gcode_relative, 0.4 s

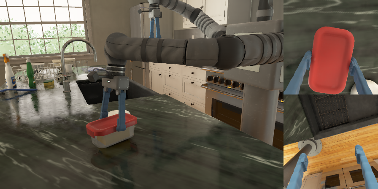R 351 -531 342, 0 0 -100, 0 -100 0, 124. L 735 131 67, 16 7 -98, 42 -91 0, 97. Camera 807 830 343, -24 -94 -26, -96 26 -4

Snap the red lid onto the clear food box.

T1 G91 G1 X-0.1 Y-0.1 Z0.0
T2 G91 G1 X0.1 Y-0.1 Z-1.0 A0.0 B0.0 C0.0 S109.9
